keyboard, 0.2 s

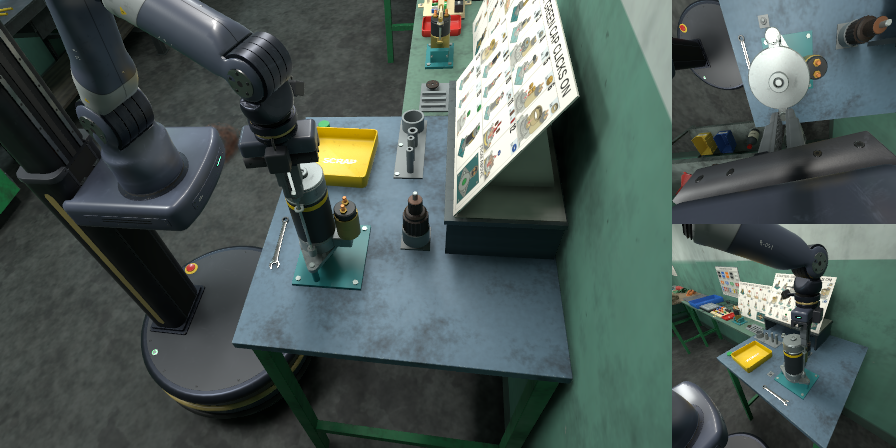R -149 540 537, -1 100 -1, 100 1 -1, 9. Base. Camera 793, -11 76 64, 99 14 0

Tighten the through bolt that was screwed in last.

> w1 e19 x9
